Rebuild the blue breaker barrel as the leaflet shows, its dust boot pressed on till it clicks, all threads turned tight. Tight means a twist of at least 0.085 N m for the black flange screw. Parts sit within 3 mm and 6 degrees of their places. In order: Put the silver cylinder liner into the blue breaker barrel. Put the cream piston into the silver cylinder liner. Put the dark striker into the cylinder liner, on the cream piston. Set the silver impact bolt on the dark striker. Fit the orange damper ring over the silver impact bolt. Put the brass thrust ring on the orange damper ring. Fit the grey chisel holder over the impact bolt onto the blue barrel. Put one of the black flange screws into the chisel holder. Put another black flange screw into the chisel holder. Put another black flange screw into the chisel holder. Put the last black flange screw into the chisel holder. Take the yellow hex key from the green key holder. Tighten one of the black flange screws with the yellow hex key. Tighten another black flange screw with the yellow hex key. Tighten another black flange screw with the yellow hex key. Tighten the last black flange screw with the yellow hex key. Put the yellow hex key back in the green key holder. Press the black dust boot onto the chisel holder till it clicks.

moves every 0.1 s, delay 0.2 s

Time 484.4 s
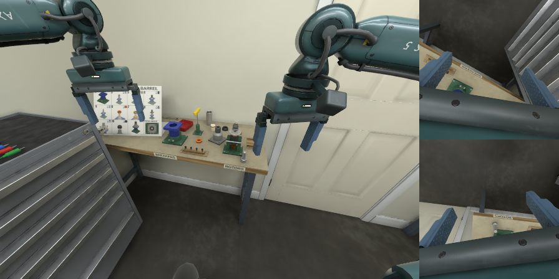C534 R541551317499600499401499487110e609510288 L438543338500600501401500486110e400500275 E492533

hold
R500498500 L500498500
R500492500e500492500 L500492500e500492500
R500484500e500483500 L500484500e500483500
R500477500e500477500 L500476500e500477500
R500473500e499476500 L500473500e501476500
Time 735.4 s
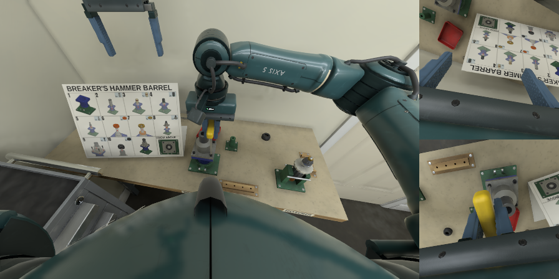C550 R501578320500600500400500491017e574537312 L454534349500600501400500500110e408494291 E500550

R501500501500447499500
R501500500500467500500
R501500500500487500500
hold
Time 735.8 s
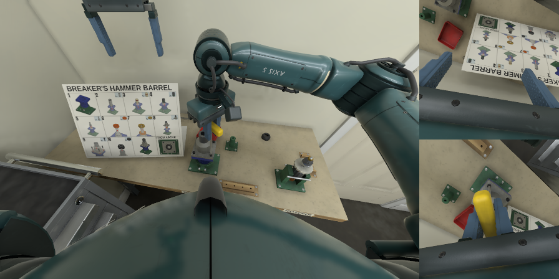C550 R502578320501600499434500425017e574538312 L454534349500600501400500500110e408494291 E500550

hold
R499504500
R499508500500504500500
R499507500500522501500
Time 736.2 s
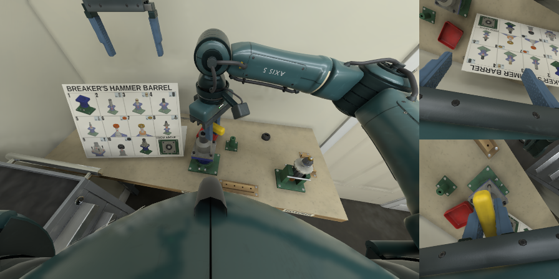C550 R502579320501600499438500422017e574538312 L454534349500600501400500500110e408494291 E500550

R499503500500542501500
R499502500500553501500
R499502500500555501500
R499502500500555501500
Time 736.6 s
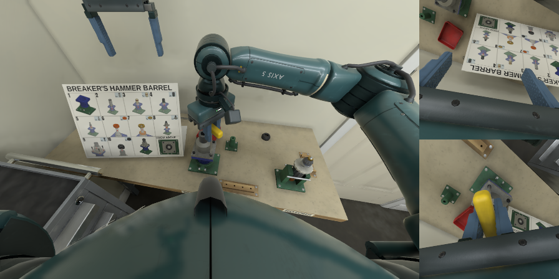C550 R501580320500600499412500452017e574538312 L454534349500600501400500500110e408494291 E500550

R499502500500555500500
R498502500500555500500
R499502500500555500500
R499502501500555501500
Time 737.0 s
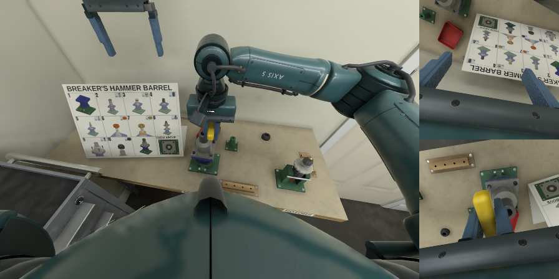C550 R501580320500600500404500528017e574538312 L454534349500600501400500500110e408494291 E500550

R499502501500555501500
R499502501500556500500
R499502501500556500500
R500502501500555500500
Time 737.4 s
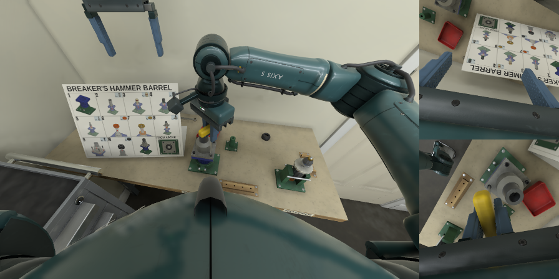C550 R500580321500600500461500592017e574538312 L454534349500600501400500500110e408494291 E500550

R500502501500555501500
R500502501500555501500
R501502501500555500500e501497501
R501502501500555500500
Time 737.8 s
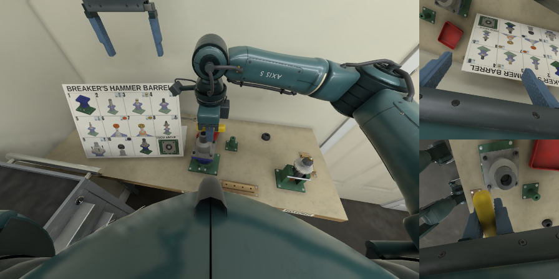C550 R500580321500600501538500592017e574538312 L454534349500600501400500500110e408494291 E500550

R501502501500556500500
R501502501500556500500
R501502500500555500500
R501502500500555500500
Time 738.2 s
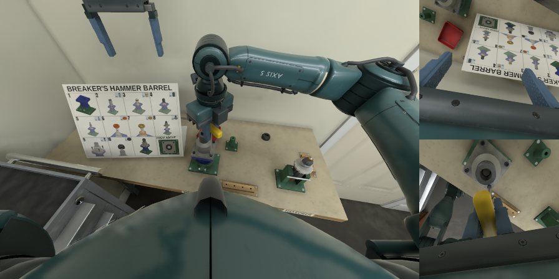C550 R501580322500600501593499538017e574537312 L454534349500600501400500500110e408494291 E500550

R502502500500555501500
R502502500500555501500
R501502499500552500500
R500502500500534500500
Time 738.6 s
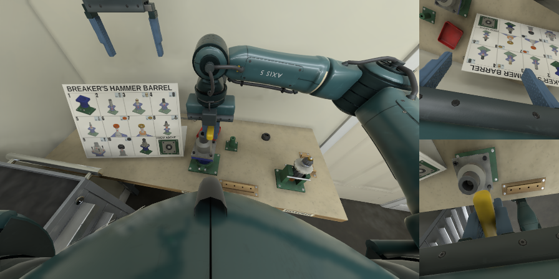C550 R501580322500600500596500471017e574537312 L454534349500600501400500500110e408494291 E500550

R500502500500514500500
hold
hold
R500494500500499500500
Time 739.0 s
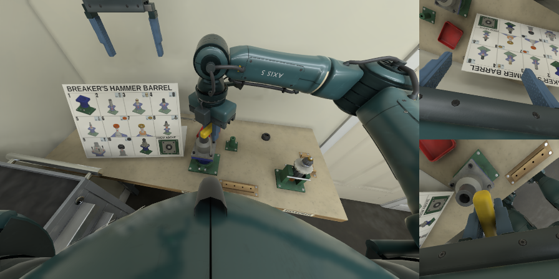C550 R501580321501600500577500437017e574537312 L454534349500600501400500500110e408494291 E500550

R500487500500493500500
R497484499500475500500
R493490497500457500500
R488496496500448500500
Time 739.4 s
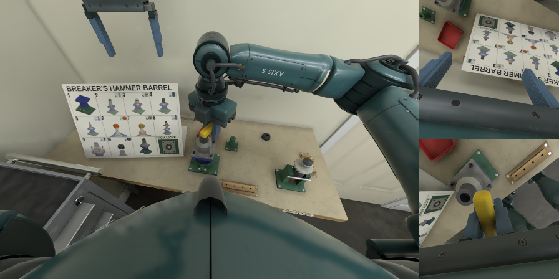C550 R501577321501600500586500449017e574535312 L454534349500600501400500500110e408494291 E500550

R484498496500447500500
R479500498500447499500
R475500502500447499500
R474500509500446500500
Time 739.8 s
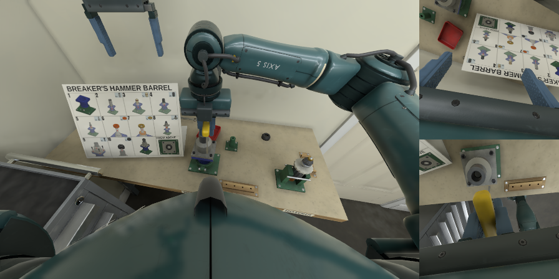C550 R496575320500600501599500513017e567535313 L454534349500600501400500500110e408494291 E500550

R477500515500446500500
R483500520500446500500
R488500524500446500500
R496500526500446500500
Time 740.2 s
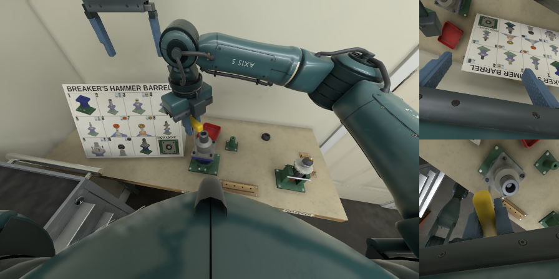C550 R485575325500600500553500585017e557534314 L454534349500600501400500500110e408494291 E500550

R503500525500446500500
R508500520500446500500
R510500515500446500500
R509500510500446500500
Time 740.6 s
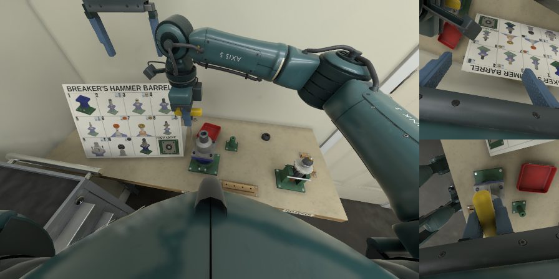C550 R485575334500600500488500599017e556534314 L454534349500600501400500500110e408494291 E500550

R507500505500446499500
R504500501500446499500
R503500500500447499500
R502500500500446500500
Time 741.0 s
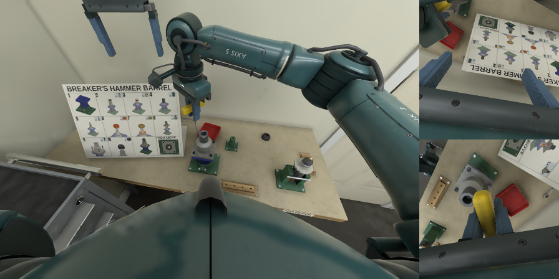C550 R488575338500600500422500562017e558534314 L454534349500600501400500500110e408494291 E500550

R501500500500449500500
R500501500500468500500
R500501499500488499500
hold
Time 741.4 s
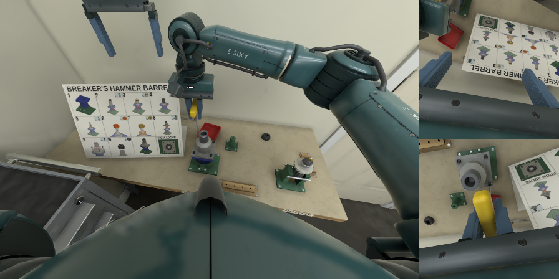C550 R489575338499600500400499495017e558534314 L454534349500600501400500500110e408494291 E500550

R500500500
hold
hold
R499504500500503501500
R499508500499505501500
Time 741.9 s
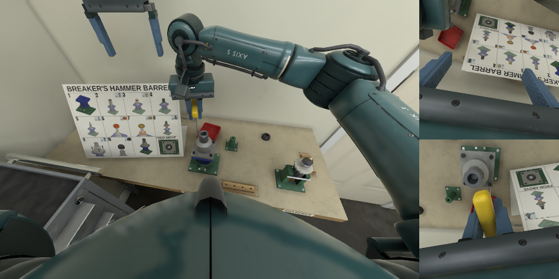C550 R489576338500600500400500490017e558534314 L454534349500600501400500500110e408494291 E500550

R500510500499504500500
R500508500500505500500
R499505500501522500500
R499502500500541501500
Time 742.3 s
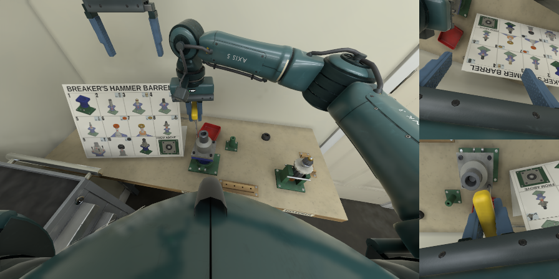C550 R488579338500600499400500497017e558535314 L454534349500600501400500500110e408494291 E500550

R499502500500552501500
R499502501500554501500
R499502501500554500500
R499502501499554500500
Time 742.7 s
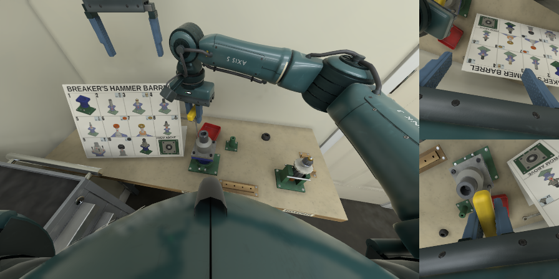C550 R488579338499600500419499559017e558536314 L454534349500600501400500500110e408494291 E500550

R499502501500554501500e500504500
R500502501500555501500
R500502501500555500500
R500502501499555500500
